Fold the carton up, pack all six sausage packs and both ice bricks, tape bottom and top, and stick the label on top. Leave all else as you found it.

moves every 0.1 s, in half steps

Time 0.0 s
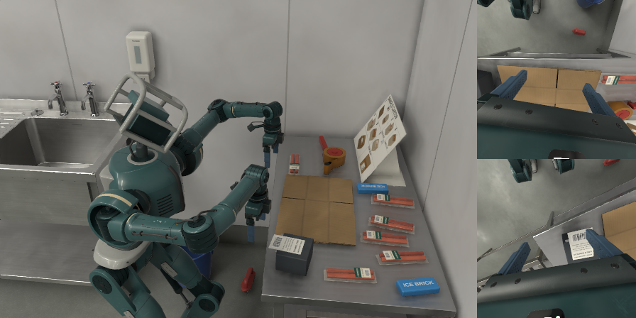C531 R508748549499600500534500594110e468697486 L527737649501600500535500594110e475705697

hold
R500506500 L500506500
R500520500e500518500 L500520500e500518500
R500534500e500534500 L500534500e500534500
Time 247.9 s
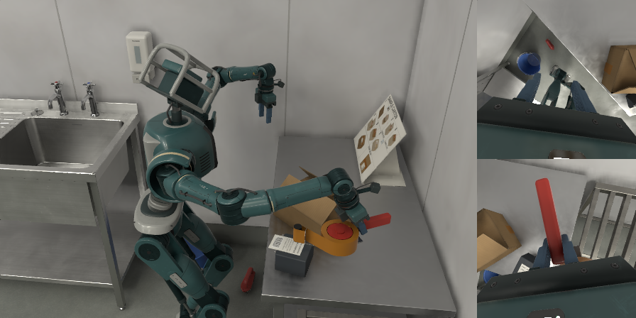C531 R587725520540590514532500405022e491689505 L524718702500600500538500408060e472688750

hold
hold
hold
R512482514505496497500 L502494489501512497540
R524462529513492494500 L504486478501526494540
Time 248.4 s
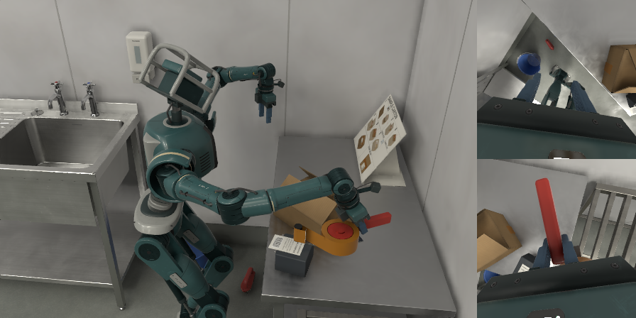C531 R588724521541590516533501406022e491689506 L524718701500600500535500406063e472687750

R536444551521486488500 L508478461500542493540
R544432567528482484500 L510474450501554490539
R549426578532478479500 L513474443501558490500
R548428583535476477500 L515478440501558490500
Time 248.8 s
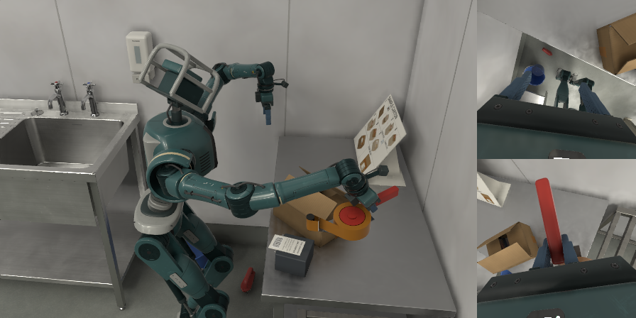C531 R597711534548579539546515412022e498688513 L526712691507600500500500400099e478682746

R545434585538478475500 L518482433501558490500e533464473
R541440583542478472500 L518486430499558491500e533464471
R539446580543480471500 L521490426497556492500e537470468
R537456574543484471500 L522496425497550492500e540476466
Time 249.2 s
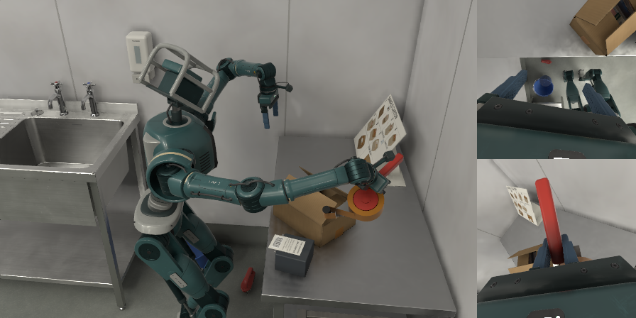C531 R606698552553551568564529428022e506691522 L530709676513599496458502409110e485674740

R537466567544490473500 L525502426497544495500e542478462
R536476558546494472500 L526506427495540496500
R537488545547500473500 L528510431495534496500
R537502531548506478500 L529516432495528496500
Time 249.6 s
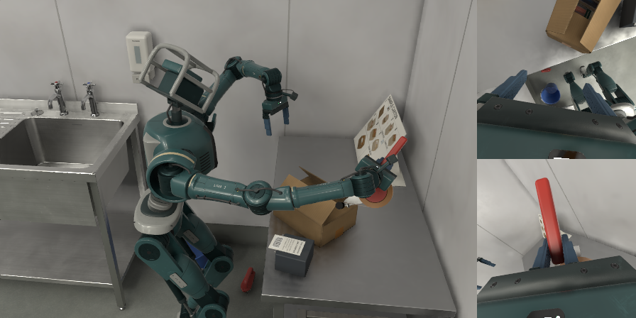C531 R615693565556513582574536443022e511700530 L536710660514599490433502426110e495670731

R536518514548514482500 L529522432494522499500
R537534502549522487500 L532526436494518499500
R534554482548528492500 L534530439494514499500
R529570468544532497500 L533534442496512501500
